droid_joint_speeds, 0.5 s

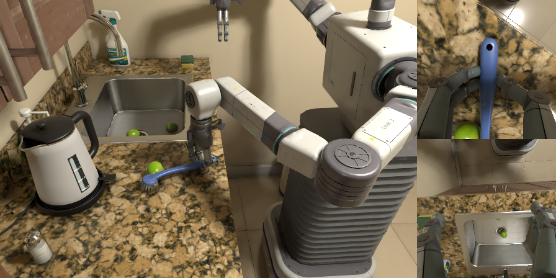R joints 148 60 -122 96 -66 101 122, 489 -318 260, 0 0 -100, 0 100 0, 126, tips 0 -75 146, 12 74 147, -12 74 147. L joints 89 44 -82 107 83 -90 -1, 593 183 20, 3 -4 -100, -46 88 -5, 19, tips 0 20 145, 12 -16 146, -12 -15 146. Torso joints 231. Camera 611 871 628, -5 -80 -60, -100 6 1

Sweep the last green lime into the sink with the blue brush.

[0.00, 0.00, 0.00, 0.00, 0.00, 0.00, 0.00, 0.00, 0.000, 0.000, 0.000, 0.000, 0.000, 0.000, 0.000, 0.000, 0.000, 0.02, -0.37, -0.01, -0.18, -0.04, -0.03, 0.18, 0.97, 0.000, 0.000, 0.000, 0.000, 0.000, 0.000, 0.000, 0.000, 0.000, 0.000]
